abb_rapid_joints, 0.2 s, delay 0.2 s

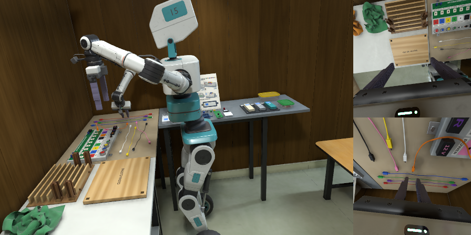R joints 100 29 -128 97 78 -94 -18, 462 -333 881, 1 -66 -75, 100 -4 6, 27. L joints 137 61 -108 91 -67 113 -149, 410 379 1189, 0 0 -100, 0 -100 0, 128. Torso joints 382. Base. Camera 100 1493 1481, -1 -94 -34, -99 5 -10
T_ROB_R: MoveAbsJ [99.8,29.2,-127.9,96.8,77.6,-93.6,-18.3], vmax, fine, tool0;
T_ROB_R: g_MoveTo 26.8;
T_ROB_L: MoveAbsJ [137.4,61.5,-108.3,91.5,-66.9,113.0,-148.8], vmax, fine, tool0;
T_ROB_L: g_MoveTo 128.0;
Set_torso [381.7];
Set_base [0.0,0.0,0.0];

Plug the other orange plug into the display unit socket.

T_ROB_R: MoveAbsJ [94.4,25.7,-130.4,91.9,75.4,-93.5,-20.0], vmax, fine, tool0;
Set_base [-0.1,0.1,0.0];
